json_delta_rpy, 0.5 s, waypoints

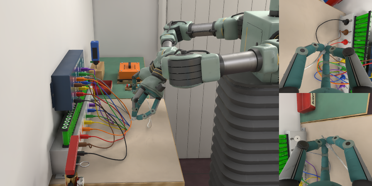R 537 -258 79, 56 -40 -72, -58 43 -69, 5, tips 0 -7 143, 12 5 145, -11 4 145. L 537 129 131, 53 42 -74, 58 46 68, 5, tips 0 8 143, 12 -5 145, -11 -4 145. Base. Camera 549 1194 635, -2 -93 -37, -100 2 0

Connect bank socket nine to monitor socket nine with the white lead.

{"right": {"position": {"x": 34.9, "y": -5.8, "z": 30.0}, "rotation": {"roll": -0.6, "pitch": -1.2, "yaw": 17.2}, "grip": 0.00, "thumb": {"thumb_x": 0.0, "thumb_y": 1.0, "thumb_z": 0.0}, "index": {"index_x": -16.0, "index_y": -2.0, "index_z": -8.0}, "middle": {"middle_x": 15.0, "middle_y": -3.0, "middle_z": -7.0}}, "left": {"position": {"x": 37.7, "y": -100.9, "z": 90.0}, "rotation": {"roll": 0.2, "pitch": -0.6, "yaw": -18.8}, "grip": 0.00, "thumb": {"thumb_x": 0.0, "thumb_y": 0.1, "thumb_z": -0.8}, "index": {"index_x": -13.8, "index_y": 1.7, "index_z": -6.7}, "middle": {"middle_x": 13.1, "middle_y": 1.7, "middle_z": -6.7}}, "base": {"forward": 0.7, "left": 0.0, "turn_left": -0.1}}
